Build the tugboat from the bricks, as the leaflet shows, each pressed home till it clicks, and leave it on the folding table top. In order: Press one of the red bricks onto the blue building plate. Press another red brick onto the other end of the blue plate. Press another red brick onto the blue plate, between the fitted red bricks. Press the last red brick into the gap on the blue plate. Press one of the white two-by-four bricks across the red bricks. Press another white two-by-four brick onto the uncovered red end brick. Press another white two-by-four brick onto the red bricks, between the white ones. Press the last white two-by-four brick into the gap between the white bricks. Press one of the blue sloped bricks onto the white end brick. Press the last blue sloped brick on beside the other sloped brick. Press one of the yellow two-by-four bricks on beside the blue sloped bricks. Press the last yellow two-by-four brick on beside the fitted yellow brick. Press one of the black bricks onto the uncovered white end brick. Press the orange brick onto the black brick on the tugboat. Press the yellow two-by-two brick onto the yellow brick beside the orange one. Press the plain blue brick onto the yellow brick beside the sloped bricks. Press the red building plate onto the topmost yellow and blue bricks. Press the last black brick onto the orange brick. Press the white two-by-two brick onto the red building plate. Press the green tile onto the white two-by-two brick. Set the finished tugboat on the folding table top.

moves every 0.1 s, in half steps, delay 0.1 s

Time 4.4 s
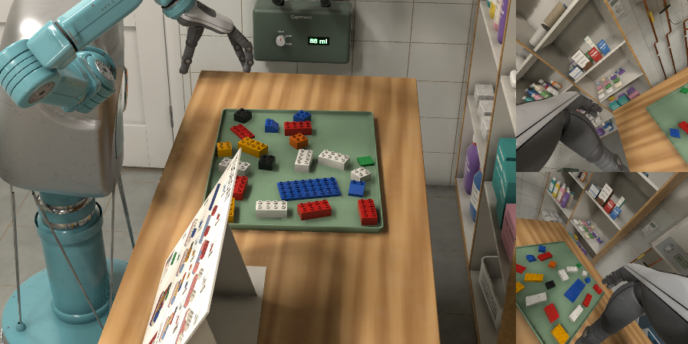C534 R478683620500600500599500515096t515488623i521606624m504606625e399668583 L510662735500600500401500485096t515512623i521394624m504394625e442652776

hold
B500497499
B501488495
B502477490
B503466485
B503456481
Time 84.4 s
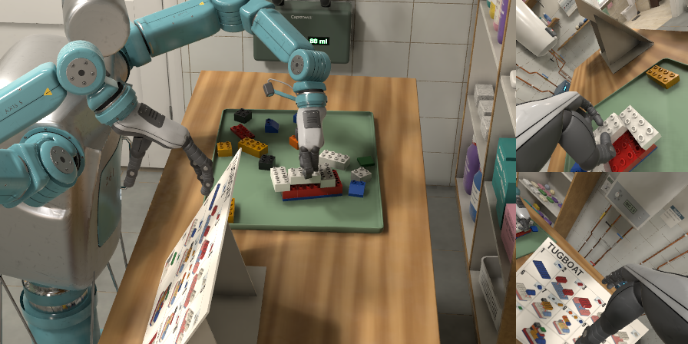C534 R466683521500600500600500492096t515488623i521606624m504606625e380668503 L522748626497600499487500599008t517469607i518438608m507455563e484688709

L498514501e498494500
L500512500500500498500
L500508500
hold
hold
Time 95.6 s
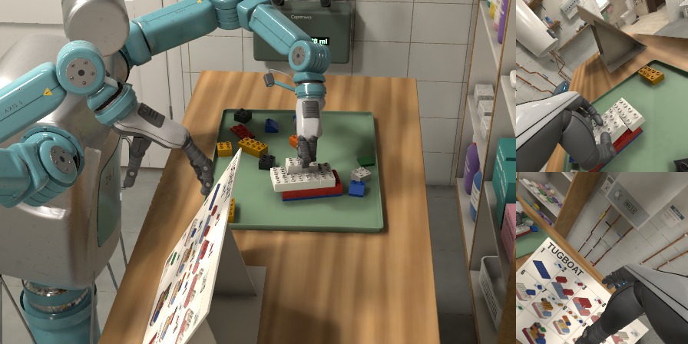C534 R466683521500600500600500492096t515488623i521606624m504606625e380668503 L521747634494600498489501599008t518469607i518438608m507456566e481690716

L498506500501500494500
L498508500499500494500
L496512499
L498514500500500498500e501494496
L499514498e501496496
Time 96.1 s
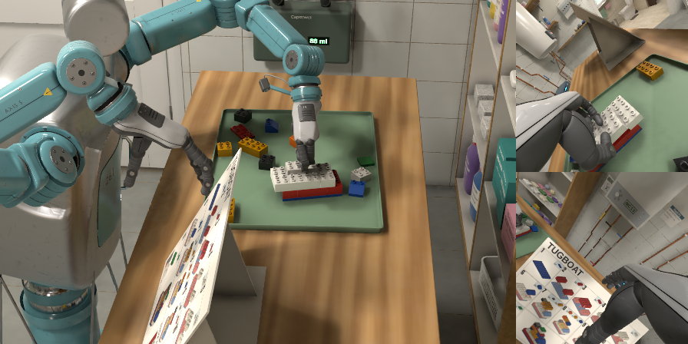C534 R466683521500600500600500492096t515488623i521606624m504606625e380668503 L521749634500600499489501599008t518469607i518438608m507456566e481690717

hold
hold
L500502500t499498499i501505498
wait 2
L500500500t499499500i500503499
L500498500t500500499i500501500
L500496500t500501500i500499500
L500492500t500502500i500498500
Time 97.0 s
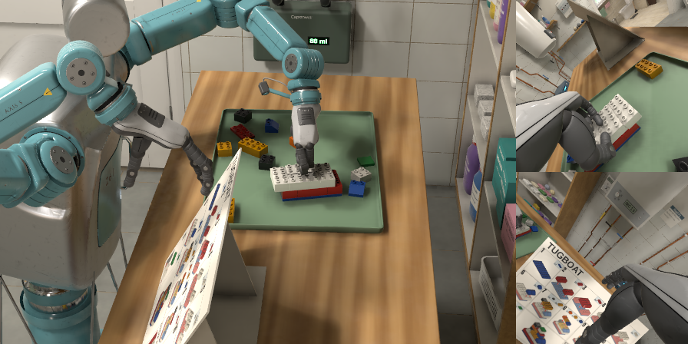C534 R466683521500600500600500492096t515488623i521606624m504606625e380668503 L521751634500600499489501599008t518470606i518438608m507456566e481689716

Lt500502500i500497500
Lm500500502
Lm500501505
Li500500499m500500505
Lt500497500i500504499m500501506
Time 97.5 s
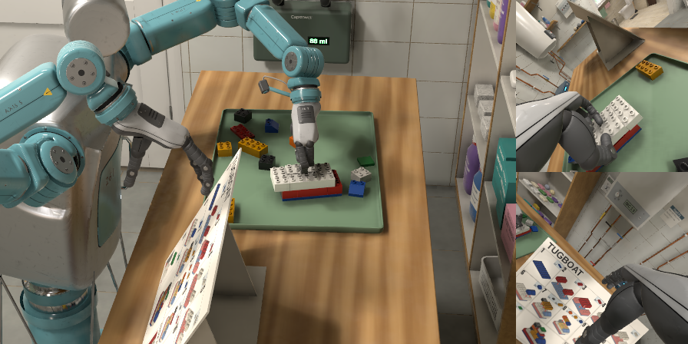C534 R466683521500600500600500492096t515488623i521606624m504606625e380668503 L521750634500600499489501599011t518472606i518435608m507456568e481689716

L502500500498500500500t500495500i501506499
L502498499494500501500
Li501505500
Lt500498500i500504500
L500506500t500498500i500504500
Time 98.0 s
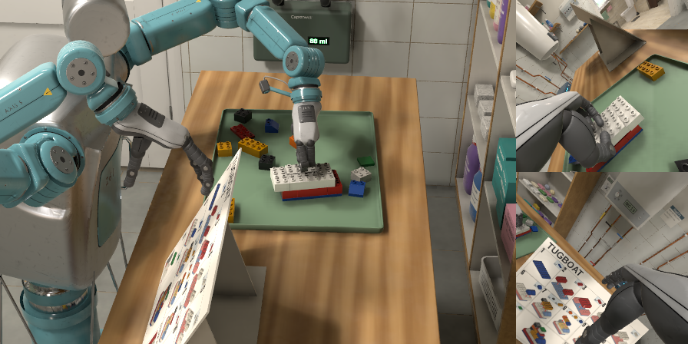C534 R466683521500600500600500492096t515488623i521606624m504606625e380668503 L521749634500600497489503599003t518467606i519441607m507457574e481690717

L500512500t500498500i500505500
L501522502t500497500
L500530502500500502500t500497500i501504500
L499536504497500503500
L499536506497500503500t500498502i500502501
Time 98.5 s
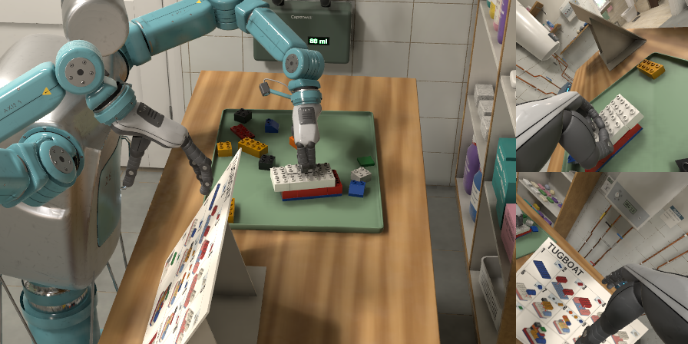C534 R465683521500600500600500492096t515488623i521606624m504606625e380668503 L522751633500600495488505599000t518462604i519447607m507457574e481692717

L498534508507502504500
L499532506516502504500t500499503
L499522504510500502500
L499512504500500502500t500498502
L499502504496500501500i499498502e497496505
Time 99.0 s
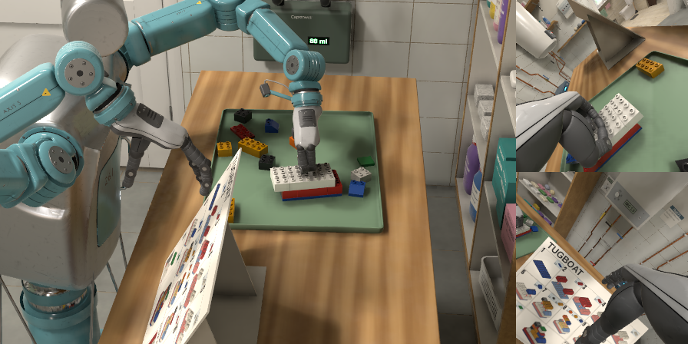C534 R465683520500600500600500492096t515488623i521606624m504606625e380668503 L521751633500600499489501599000t518460605i519448606m507457574e481691716

L498494501498500500500t500497501e495490505
L498494500t500501500i500502500
Lt501497498i501505497m500500498
L500498500t501495496i502508495m500500497
Li501507496m500500497
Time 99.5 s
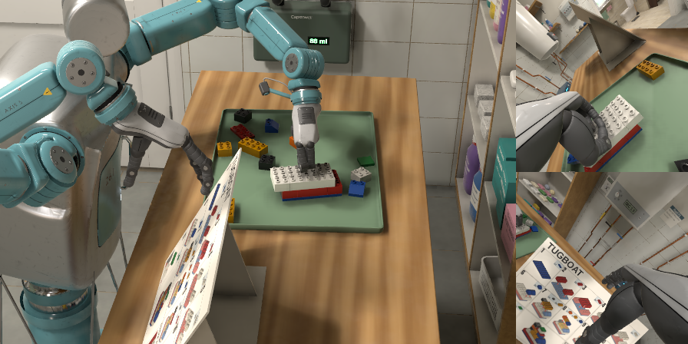C534 R465683521500600500600500492096t515488623i521606624m504606625e380668503 L521750634500600497489503599000t517459606i519447608m507457574e481690717

Lt501494497m500500497
Lm500500497
L500498500t501495497i501505497
L500494500t501501499i500498499m499500501
L504484499500498500500t500508500i499491500m499499503
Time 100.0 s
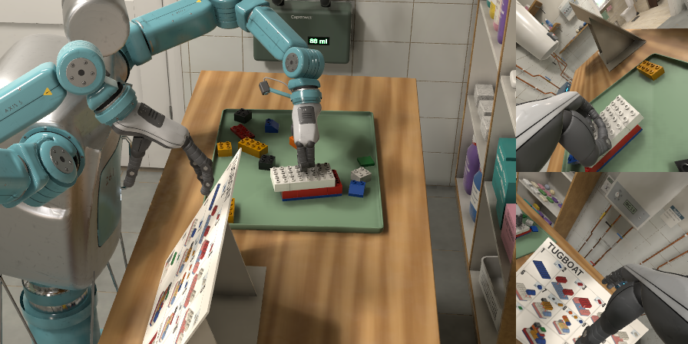C534 R466683521500600500600500492096t515488623i521606624m504606625e380668503 L521750634500600497489503599000t517459606i519448608m507457569e481690717

L513472499500494500500t500511502i498488500m500499504
L530474495500486500500m500500502
L553490494502478500500t500505501m500500502
L570506492504470501500i500499500m500500502
L574512491504468501500m500500502e517492453
